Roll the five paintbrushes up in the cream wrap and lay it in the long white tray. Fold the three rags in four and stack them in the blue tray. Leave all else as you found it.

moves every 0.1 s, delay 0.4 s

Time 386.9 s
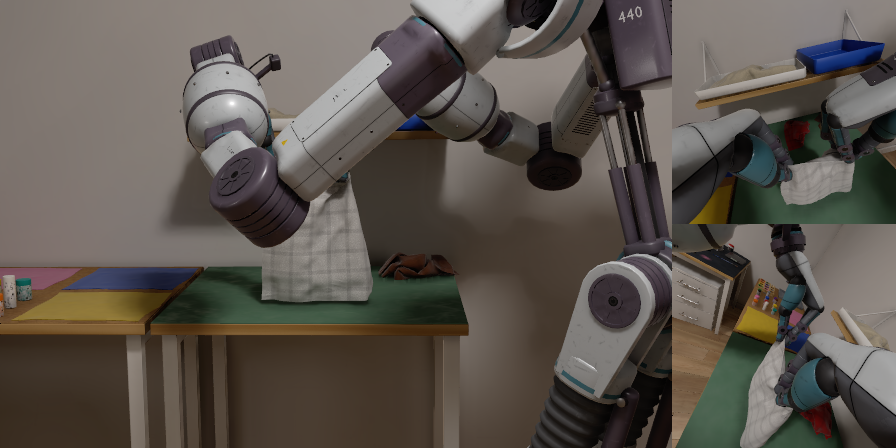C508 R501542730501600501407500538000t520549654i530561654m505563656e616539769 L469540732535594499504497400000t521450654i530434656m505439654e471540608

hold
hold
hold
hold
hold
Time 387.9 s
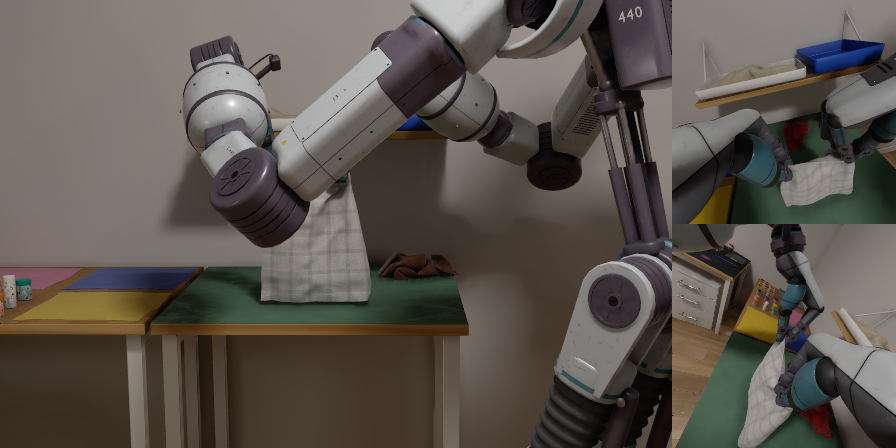C508 R501542730501600501407500538000t520549654i530561654m505563656e616539769 L469540732535594499504497400000t521450654i530434656m505439654e471540608

hold
hold
hold
hold
R500499500m501495497
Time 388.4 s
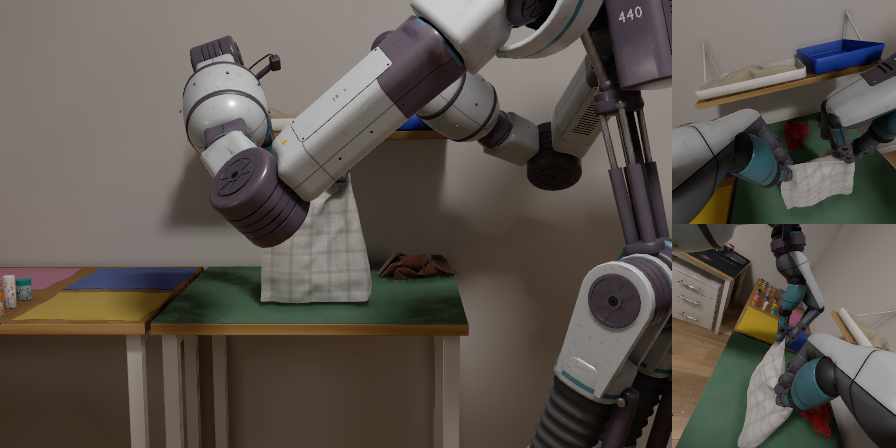C508 R501542730501600501407500538000t520549654i530561654m505563656e616539769 L469540732535594499504497400000t521450654i530434656m505439654e471540608

R499497500t502505498i500502500m500501499
R499496500t501491499i500513501m500511498
R499496500t502487499i500521500m500516499
R499496500t501481500i500520500m500521501
R499496500m500513501
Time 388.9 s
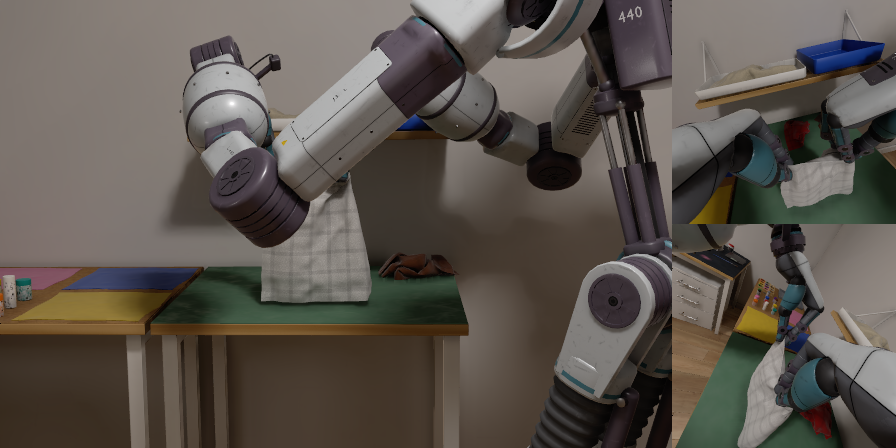C508 R501542730501600501407500538000t520549654i530562655m506564656e616539769 L469540732535594499504497400000t521450654i530434656m505439654e471540608

R499496500i500506500
R498496500
hold
hold
hold
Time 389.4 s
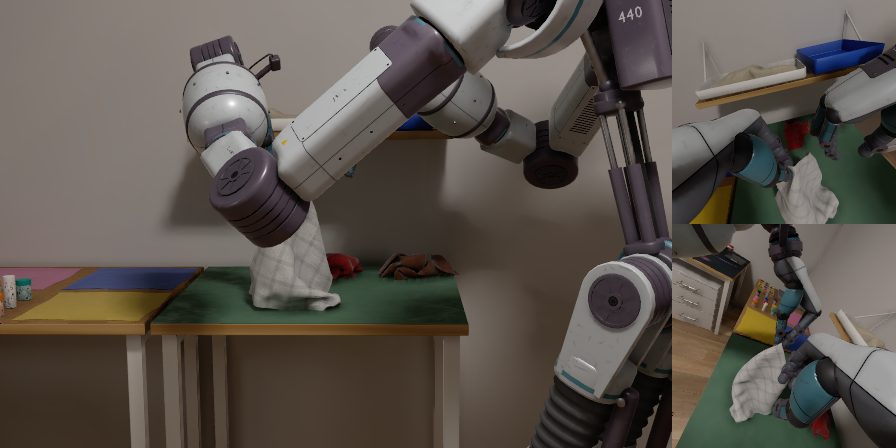C508 R500540730501600501407500538032t521532654i530584655m505585655e614538770 L469540732535594499504497400000t521450654i530434656m505439654e471540608

hold
R509497500499503501500 L499497499500500503500
R518496499499506501500 L498494499501500506500
R522497500498507502500 L499491499501500508500
R520499501496508503500 L500491499501499508500
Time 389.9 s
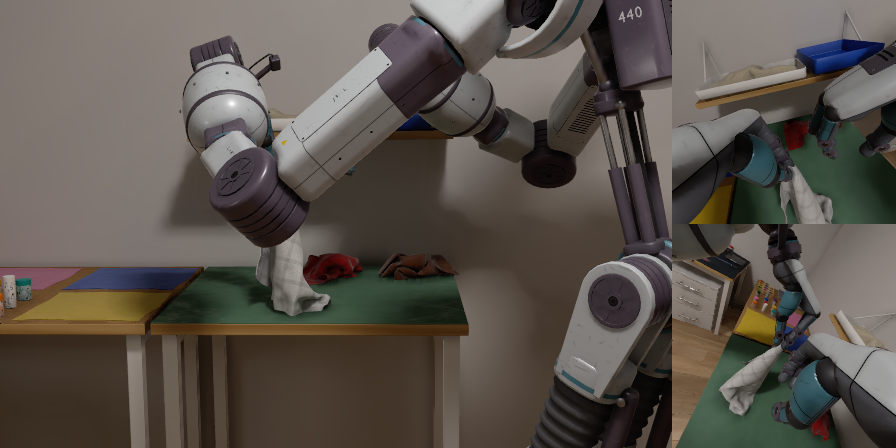C508 R500539730501600501407501538034t521531654i530585655m505585655e613537770 L469540732535594499504497400000t521450654i530434656m505439654e471540608

R517502502493509505500 L499492500500499507500
R513506502491508506500e529511495 L499494500500499507500
R511510503491508506500 L499495500499499506500
R510512503491508507500 L501495500499499506500
R509514504490508507500 L501496500499499506500
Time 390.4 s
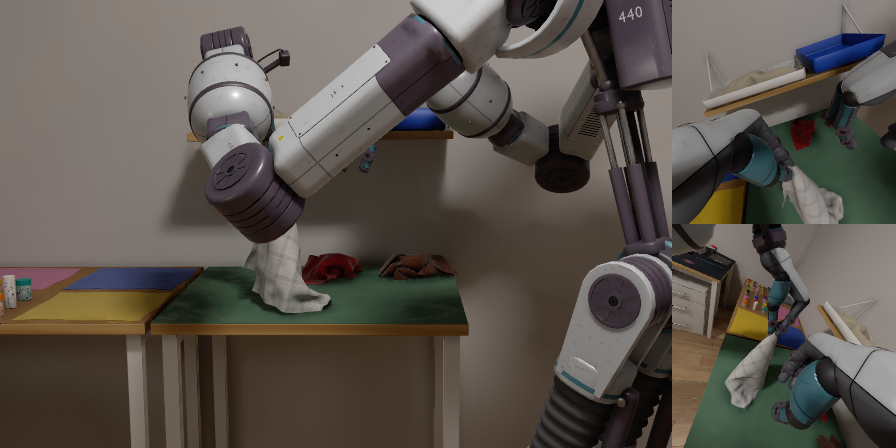C508 R509538730496600495413499549034t521530654i530585655m505585655e620540769 L468537731523597501505499400000t521450654i530434656m505439654e469538607

R508515503490507507500 L501496500500499506500
R507516504491507507500 L500496501500499506500
R506517504491508507500 L500497501499499506500
R506517504491508507500 L501497500499499506500
R506516504491508508500 L501497500500498506500
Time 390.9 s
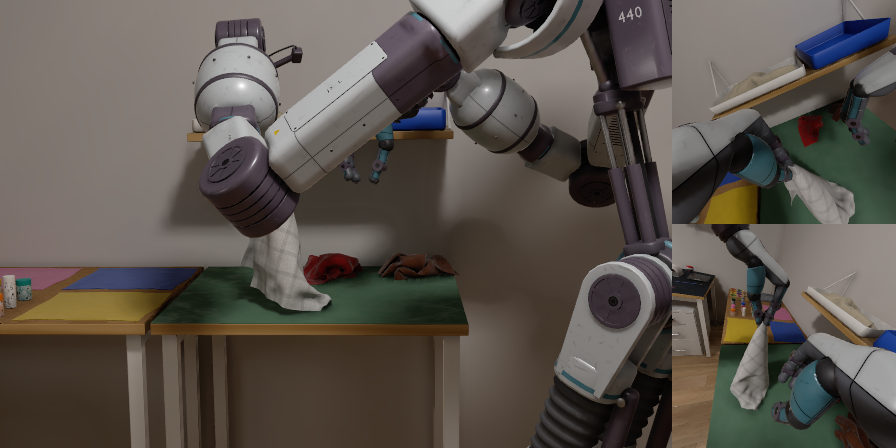C508 R513543731481596479421498562034t521530654i530585655m505585655e637547764 L467534731512599500507499400000t521450654i530434656m505439654e467536607

R506515503492508509500 L500497500500499505500
R506514502492508509500 L500498500499499504500
R506513503493508509500 L500498500499499504500
R506514503494509510500 L500498500499499504500
R506515503495509510500e529509472 L499498500499499504500
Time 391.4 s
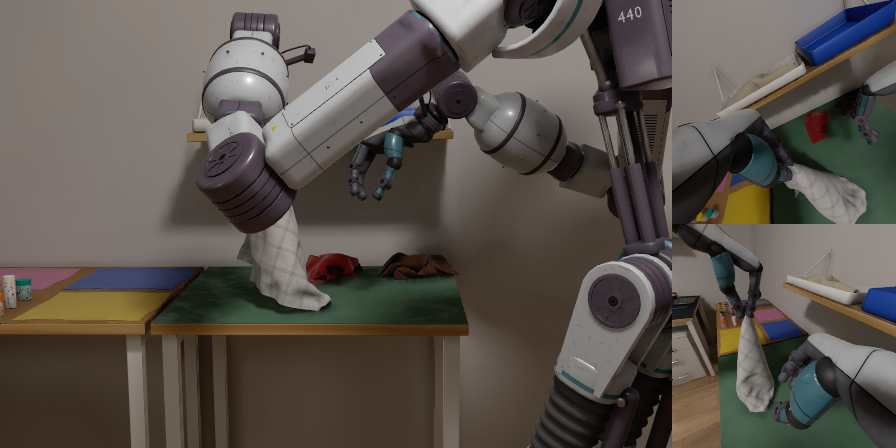C508 R516552732464587467432499573034t521530654i530585655m505585655e655554754 L467532732501600500510500401000t521450654i530434656m505439654e466535607

R506514503494509510500 L500497500499499504500
R505514504494509510500 L500497500500500504500
R505515503494509510500 L500498500500500504500
R504515502494508510500 L500499500499499504500
R504514503494508510500 L500499500499499503500
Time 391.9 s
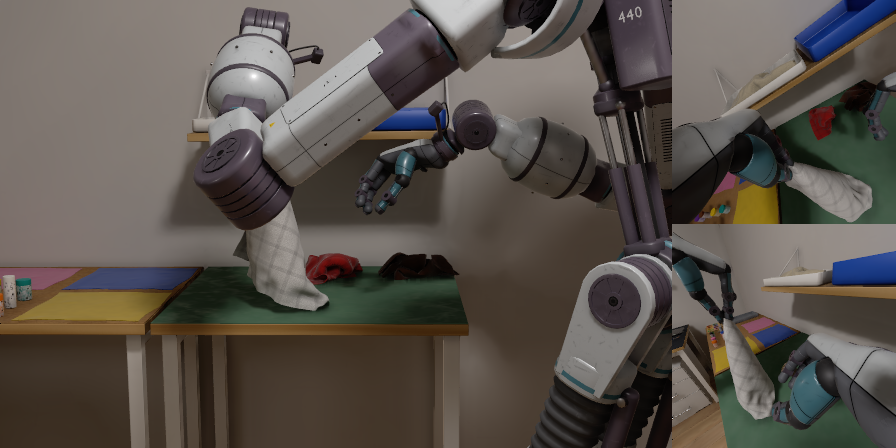C508 R518559734444575465444498583034t521530654i530585655m505585655e671559740 L467531731493600498512499401000t521450654i530434656m505439654e465533608

R504514504495509509500 L500499500499499503500
R503513503495508508500 L499499500499499504500
R502510502496506507500
R501507502497505505500 L500500500500500502500
R501505501498503503500
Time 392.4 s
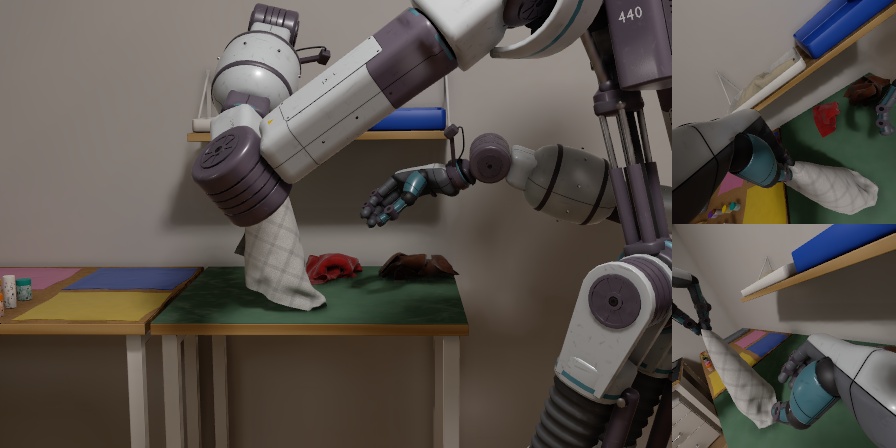C508 R520565736426559467458499591034t521530654i530585655m505585655e682564721 L466530731486599498513499401000t521450654i530434656m505439654e465532609

R500502500
hold
hold
hold
hold
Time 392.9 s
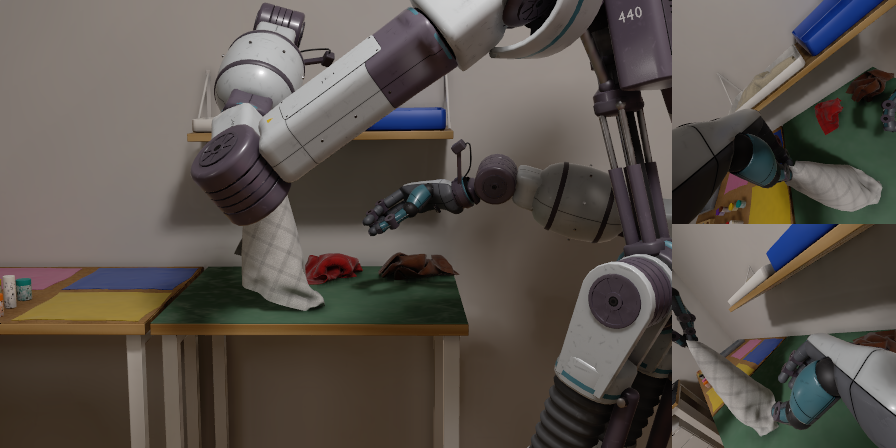C508 R521569737418549471466500594034t521530654i530585655m505585655e684568705 L466530731482598497514499401000t521450654i530434656m505439654e464532609

hold
hold
hold
hold
hold
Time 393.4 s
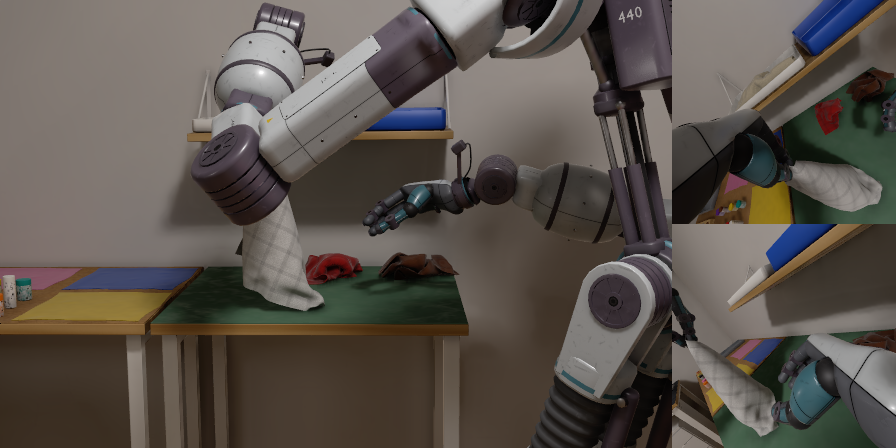C508 R521569737418549471467500594034t521530654i530585655m505585655e684568705 L466530731482598497514499401000t521450654i530434656m505439654e464532609

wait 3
L500499500500502500500
L500498499500505501500
L500497497501509502500
L501497496501511502500
L501497496501512502500
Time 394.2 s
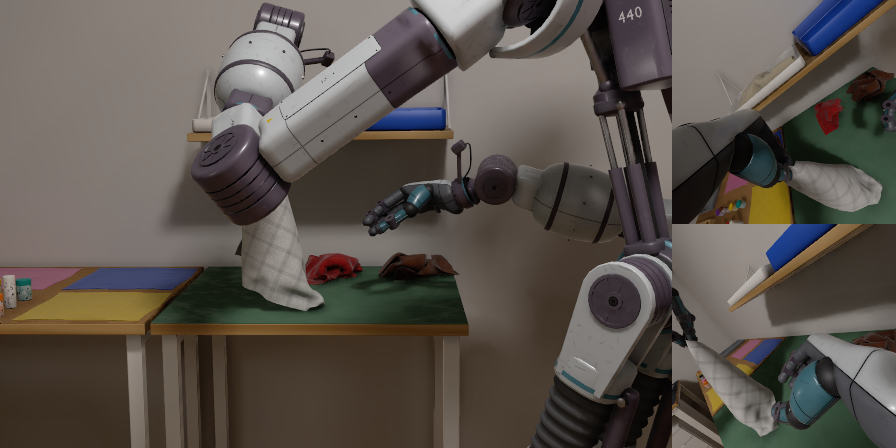C508 R521569737418549471467500594034t521530654i530585655m505585655e684568705 L466530731482598497514499401000t521450654i530434656m505439654e464532609

L501497496500513502500
L501497496500513502500
L501497496501513502500
L501497496501513502500
L500497495500513501500
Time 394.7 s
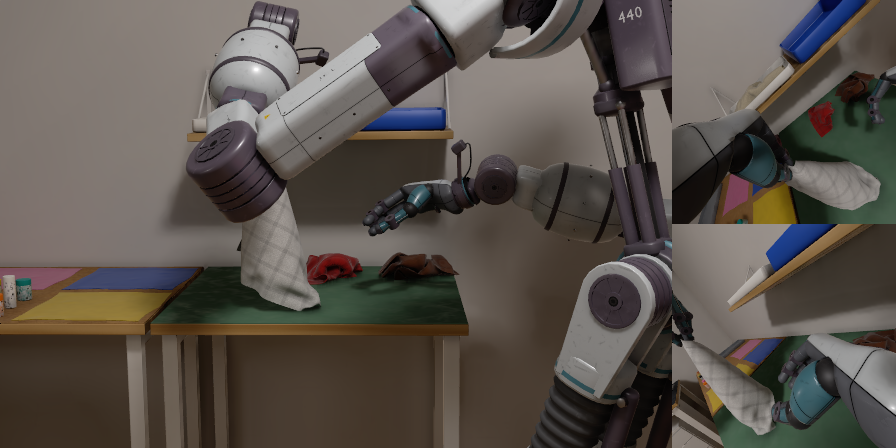C508 R521569737418549471467500594034t521530654i530585655m505585655e684568705 L466529730479598501497501400000t521450654i530434656m505439654e463530606

L501497496500513501500
L501498496501513502500
L500498496501513502500
L500498496500512502500
L500498496500512502500
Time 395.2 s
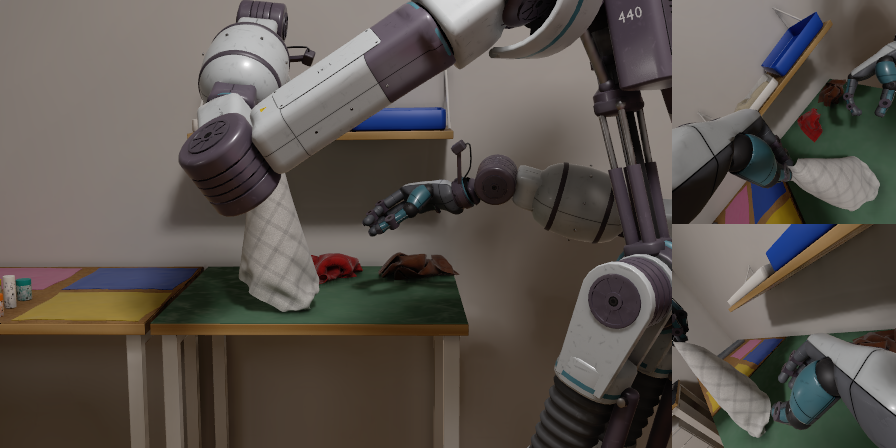C508 R521569737418549471467500594034t521530654i530585655m505585655e684568705 L466527728476597508472501404000t520449654i530434656m505439654e461527601

L501499496501513502500
L501500496501513502500
L500501495501513502500
L500500495501513501500
L500500496502513501500
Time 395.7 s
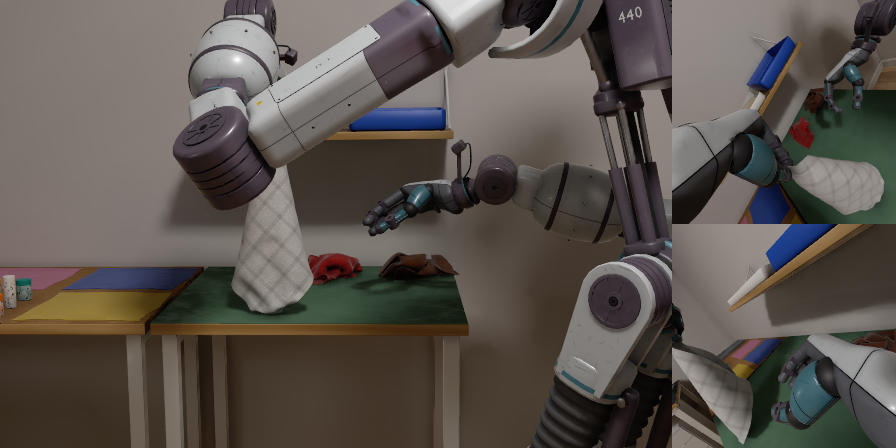C508 R521569737418549471467500594034t521530654i530585655m505585655e684568705 L467526726475596515450501414000t520449654i530434656m505438654e459524598

L501500496502513501500
L501501496502513501500
L501500496502513501500
L500500496502512501500
L500500496502512501500
